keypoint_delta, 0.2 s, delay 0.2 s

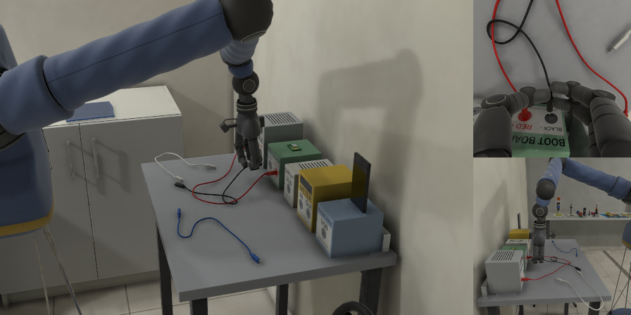R 39 727 1559, 6 100 1, -30 1 95, 0, tips 0 -14 158, 15 5 160, -15 12 160. Camera 778, 0 41 91, 100 0 0

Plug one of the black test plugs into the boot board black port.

R505506505501501506503501497t500502499i500498499m500498499
